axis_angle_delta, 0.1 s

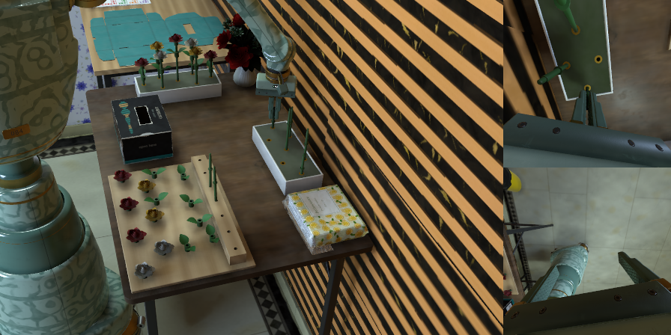R 368 -298 283, 0 0 -100, 0 -100 0, 110. L 197 694 97, 0 -1 -100, -62 -78 1, 6. Base. Camera 1339 -183 1040, -64 45 -62, 55 83 4

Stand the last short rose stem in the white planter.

right position: 0.0 0.0 0.0
left position: 0.0 0.0 -0.4; rotation: 0.98 -0.20 0.00 0.5; gripper: 2.2
base: 0.0 0.0 0.0
